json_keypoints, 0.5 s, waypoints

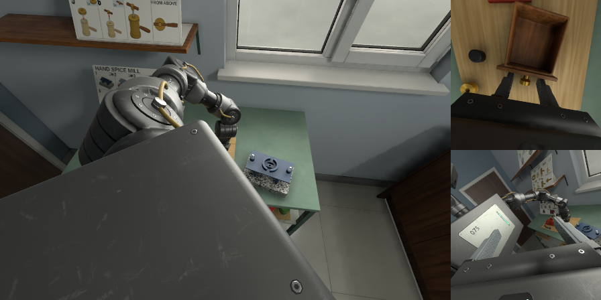R 362 -102 602, -37 93 -7, 88 32 -36, 110. L 326 562 28, -16 18 -97, 77 64 0, 46. Head 60 54. Camera 87 64 822, 30 51 -81, 86 -51 0
{"right": {"points": [406.7, -213.2, 610.3, 305.3, -123.0, 625.2, 419.1, -81.0, 578.5]}, "left": {"points": [345.2, 539.5, 144.4, 352.0, 582.8, 27.9, 300.9, 540.5, 28.1]}, "head": [1.039, 0.942]}

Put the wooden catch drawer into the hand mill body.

{"right": {"points": [405.6, -213.9, 610.2, 305.0, -122.9, 625.2, 419.2, -81.9, 578.5]}, "left": {"points": [343.9, 541.0, 141.1, 336.1, 572.2, 24.6, 314.5, 554.0, 24.6]}}
